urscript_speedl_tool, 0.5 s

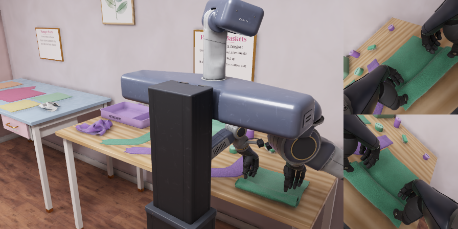R 446 688 1092, -15 98 -14, 45 20 87, 32, tips 15 23 124, 21 71 125, 4 71 125, -13 71 121, -28 73 109. L 318 687 1189, -10 98 -19, -72 -20 -66, 32, tips 15 -24 124, 21 -70 125, 4 -71 125, -13 -70 122, -28 -73 109. Base. Camera 751, -1 32 95, 100 2 0

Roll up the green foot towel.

speedl(in_tool([0.005, -0.031, -0.006, -0.28, -0.04, -0.03]), a=5) # right
rq_move(168) # right
set_thumb([0.000, 0.000, 0.000]) # right
set_index([0.000, 0.000, 0.000]) # right
set_middle([0.000, 0.000, 0.000]) # right
set_ring([0.000, 0.000, 0.000]) # right
set_little([0.000, 0.000, 0.000]) # right
speedl(in_tool([0.007, 0.030, -0.006, 0.29, -0.05, 0.01]), a=5) # left
rq_move(170) # left
set_thumb([0.000, 0.000, 0.000]) # left
set_index([0.000, 0.000, 0.000]) # left
set_middle([0.000, 0.000, 0.000]) # left
set_ring([0.000, 0.000, 0.000]) # left
set_little([0.000, 0.000, 0.000]) # left
set_base([0.000, 0.000, 0.000])
